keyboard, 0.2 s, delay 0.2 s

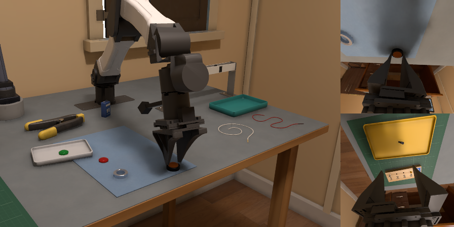R -447 273 535, 1 100 2, 73 -2 69, 75. L 18 366 726, 14 95 -27, 89 0 45, 27. Camera 391, 1 34 94, 100 -3 0

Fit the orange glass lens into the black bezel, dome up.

L> a8 r17 w15 i2 j1 z21
